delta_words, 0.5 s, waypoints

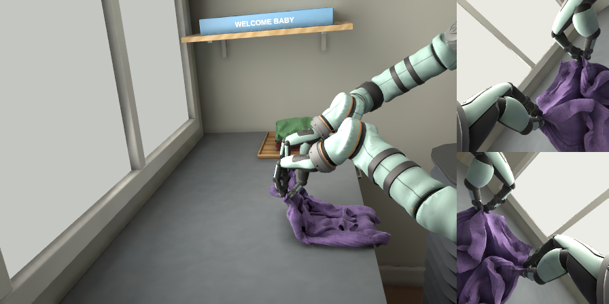R 118 386 964, -34 94 -2, -94 -35 -5, 0, tips 12 28 105, 17 39 104, 4 32 102. L 90 385 824, -31 94 15, 85 35 -40, 0, tips 13 -25 104, 18 -37 104, 6 -38 105. Base. Camera 1290, -3 32 95, 100 9 0

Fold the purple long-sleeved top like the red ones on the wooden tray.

R right 64 up 8 near 15 tipnear 1 ccw 2 tipleft 8t503521492i498487493m500499499 L right 64 up 8 near 14 tipaway 4 cw 2 tipleft 7 close 1t502478492i498512494m498506496 B500500500
